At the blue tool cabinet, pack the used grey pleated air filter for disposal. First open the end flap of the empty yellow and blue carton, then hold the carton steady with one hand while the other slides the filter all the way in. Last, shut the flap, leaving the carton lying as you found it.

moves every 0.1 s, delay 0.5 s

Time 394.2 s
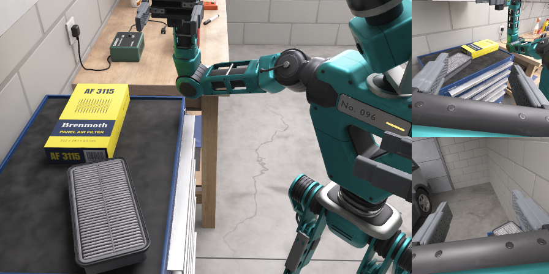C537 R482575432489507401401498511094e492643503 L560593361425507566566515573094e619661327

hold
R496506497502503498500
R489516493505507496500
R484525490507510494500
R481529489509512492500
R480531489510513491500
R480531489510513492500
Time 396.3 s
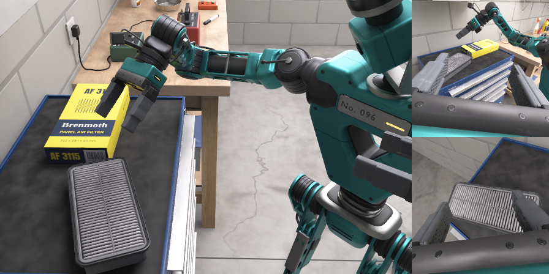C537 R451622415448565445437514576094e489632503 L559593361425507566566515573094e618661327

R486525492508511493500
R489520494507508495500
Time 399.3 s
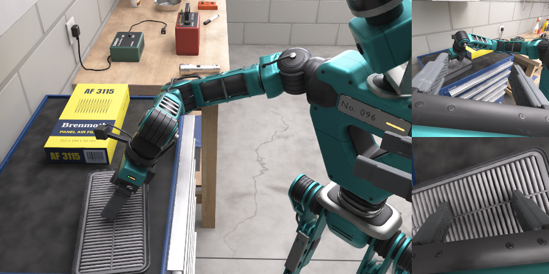C537 R450661402448586499504504600094e483639472 L560593361425507566566515573094e619661327

R504483497e496479494
R498475505502496501500e495474506
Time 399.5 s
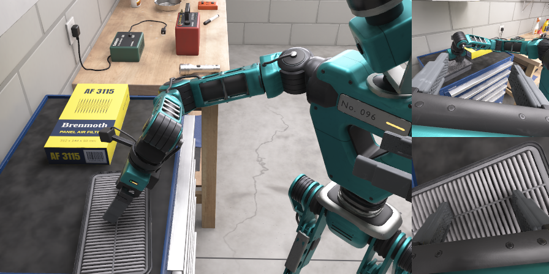C537 R453661400448586502511504599094e482637469 L560593361425507566566515573094e619661327

R494478514503489503500e495474522
R492486520504485504500e497479531
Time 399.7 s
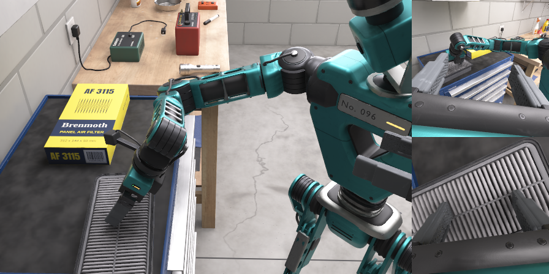C537 R455661398449586506519504598094e482636465 L560593361425507566566515573094e619661327

R491493522506483504500e500489533
R491497522506482504500e502493535
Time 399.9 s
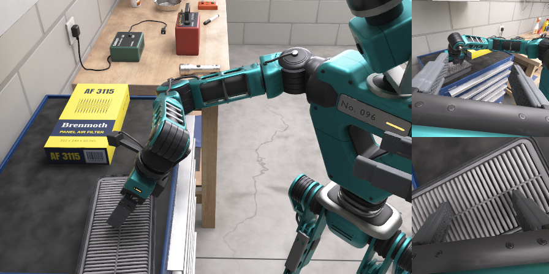C537 R456658397450586508521503598094e481631463 L559593361425507566566515573094e619661327

R491499522505483504500
R491498522505483504500
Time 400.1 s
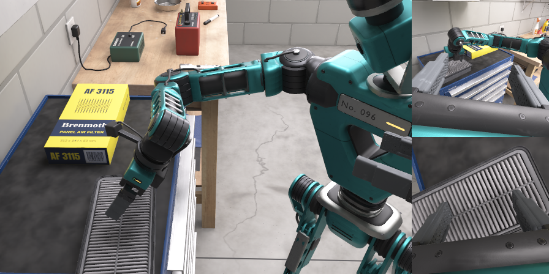C537 R455653400447584506513501599094e480626468 L560593361425507566566515573094e618661327

R492497522506483504500
R492498522506483504500
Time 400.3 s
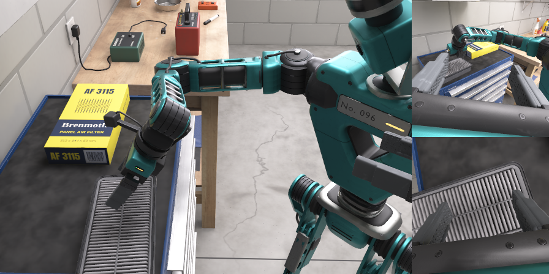C537 R453651405444583502500497600094e480623475 L560593361425507566566515573094e619661327

R491499521505483504500
R491499521505483505500
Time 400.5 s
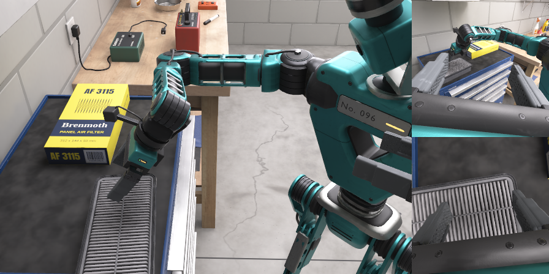C537 R451651410441581498487493599094e481622483 L560594361425507566566515573094e618661326

R492498522505482505500
R492498522506482504500
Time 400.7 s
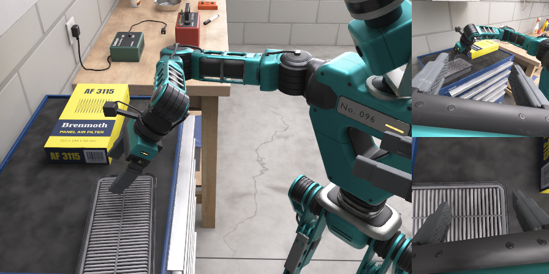C537 R449650415439579494474488596094e483621490 L560593361425507566566515573094e618661326

R492498522506483504500
R492499521505483504500
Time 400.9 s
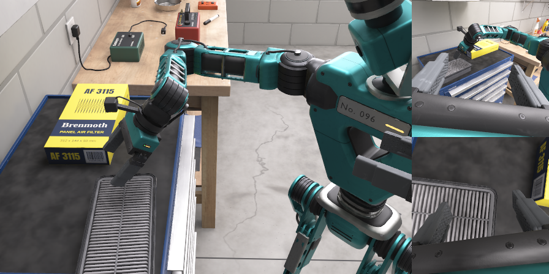C537 R448650420438577489462483591094e486621498 L560593361425507566566515573094e618661326

R493499521505483504500e522491528
R493500522506483505500
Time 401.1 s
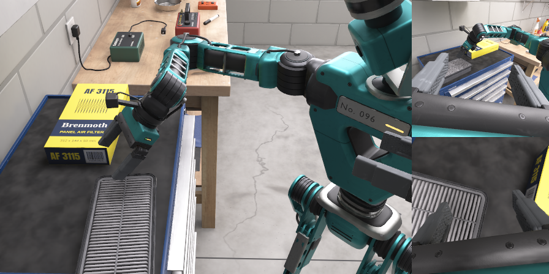C537 R446649424437576483450477584094e489620506 L560593361425507566566515573094e618661326

R493502522506483505500
R493505522505483504500
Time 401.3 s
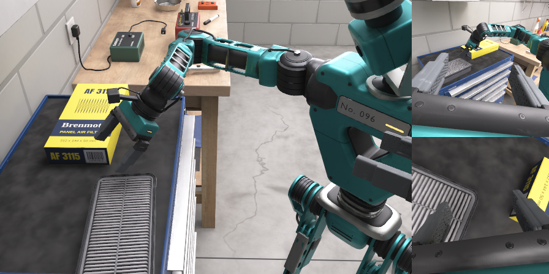C537 R444649429437575478441472575094e494619513 L560593361425507566566515573094e618661326

R492507522505483504500
R493509522506482504500
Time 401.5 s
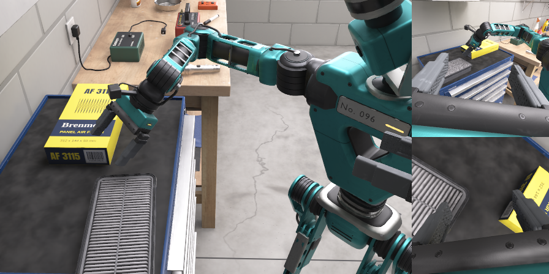C537 R442649434438574473432467566094e498618519 L560593361425507566566515573094e618661327

R493510522506482504500
R493511521505484504500
